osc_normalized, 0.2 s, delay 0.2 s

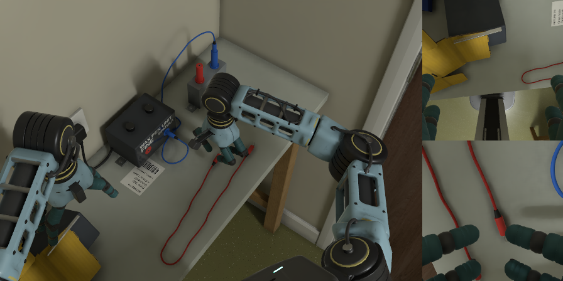R 504 -374 45, 0 0 -100, 100 -3 0, 21, tips 19 -19 109, 19 18 109, -19 19 109, -19 -19 109. L 498 -1 269, 0 0 -100, 0 -100 0, 112, tips 19 66 131, 19 -66 131, -19 -66 131, -19 66 131. Base. Camera 26 138 1093, 41 -41 -82, -71 -70 0

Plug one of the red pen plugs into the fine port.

[0.008, 0.043, -0.079, -0.009, -0.008, 0.194, 0.62, 0.000, 0.000, 0.000, 0.000, 0.000, 0.000, 0.000, 0.000, 0.000, 0.000, 0.000, 0.000, 0.000, 0.000, 0.000, 0.000, 0.000, 0.000, -1.00, 0.000, 0.000, 0.000, 0.000, 0.000, 0.000, 0.000, 0.000, 0.000, 0.000, 0.000, 0.000, 0.000, 0.000, 0.000]
